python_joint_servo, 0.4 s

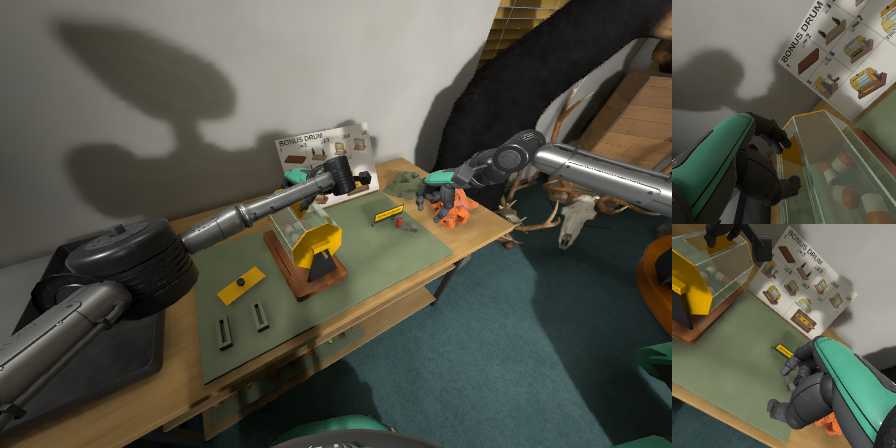R joints 72 80 -71 110 80 -54 12, 488 -315 252, -1 1 -100, 94 35 -1, 22, tips 15 21 124, 15 72 125, 6 43 74, -10 40 66, -21 39 60. L joints 75 -1 -80 62 12 -96 72, 618 7 228, 18 39 -90, -91 -29 -31, 38, tips 15 -21 124, 23 -73 125, 6 -73 125, -10 -41 66, -21 -39 59. Torso joints 342. Base. Head -9 40. Camera 100 -14 605, 73 -12 -68, -16 -99 1
right.servo_j([1.258, 1.399, -1.240, 1.928, 1.401, -0.944, 0.201])
right.gripper.move(0.022)
right.move_thumb(0.015, 0.021, 0.124)
right.move_index(0.015, 0.072, 0.125)
right.move_middle(0.006, 0.043, 0.074)
right.move_ring(-0.010, 0.040, 0.066)
right.move_little(-0.021, 0.039, 0.060)
left.servo_j([1.306, -0.012, -1.393, 1.090, 0.218, -1.675, 1.259])
left.gripper.move(0.038)
left.move_thumb(0.015, -0.021, 0.124)
left.move_index(0.023, -0.073, 0.125)
left.move_middle(0.006, -0.073, 0.125)
left.move_ring(-0.010, -0.041, 0.066)
left.move_little(-0.021, -0.039, 0.059)
torso.move(0.342)
base.move(0.000, 0.000, 0.000)
head.move(-0.164, 0.705)

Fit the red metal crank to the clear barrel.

right.servo_j([1.192, 1.209, -1.298, 1.663, 1.104, -0.883, 0.534])
right.move_thumb(0.015, 0.022, 0.124)
right.move_index(0.015, 0.073, 0.125)
right.move_little(-0.021, 0.039, 0.059)
left.servo_j([1.297, 0.361, -1.311, 1.589, 0.356, -1.669, 1.144])
left.move_middle(0.006, -0.074, 0.125)
left.move_little(-0.021, -0.039, 0.060)
head.move(-0.162, 0.705)
